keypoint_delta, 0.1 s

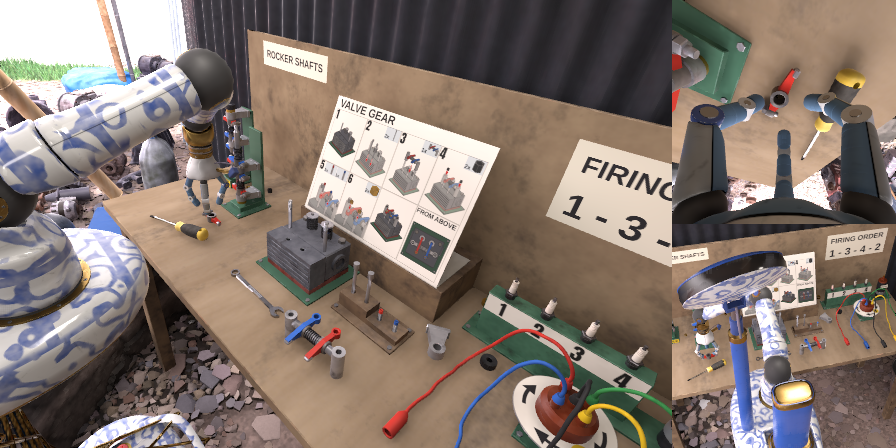R -324 550 914, 0 100 0, -71 0 -70, 51, tips 0 -34 146, 29 17 146, -29 17 146. Base. Camera 609, 4 54 84, 100 -7 0

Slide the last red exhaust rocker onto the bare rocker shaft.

R500505500503499503497499497t500500500i500500500m500500500
